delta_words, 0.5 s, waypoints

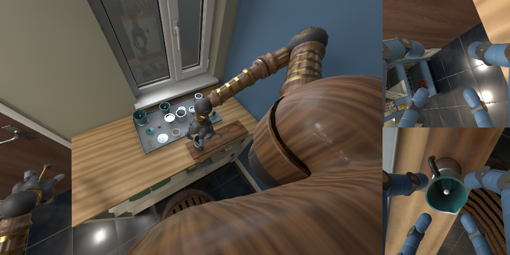R 54 706 388, 0 100 0, 4 0 -100, 77, tips 0 -48 179, 48 0 179, 0 48 179, -48 0 178. L -759 705 114, -63 71 32, 67 29 68, 90, tips 0 55 179, 54 0 179, 0 -55 179, -54 0 179. Base. Head -29 57. Camera 859, 0 84 55, 100 0 0

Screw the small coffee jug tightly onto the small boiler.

R down 14 ccw 34 open 1t500500500i500500500m500498500r501500500 L right 0 tipaway 0 open 1i500500501m500501499r500500501 B500501500
